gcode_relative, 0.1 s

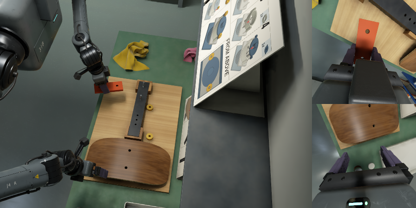R 262 -286 174, 31 27 -91, 95 -11 29, 94. L 202 152 124, 21 6 -98, 33 -94 1, 49. Base. Camera 516 -752 1349, -5 57 -82, 99 15 5

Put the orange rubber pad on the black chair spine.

T2 G91 G1 X8.9 Y3.3 Z1.9 A0.0 B0.0 C6.3 S43.6
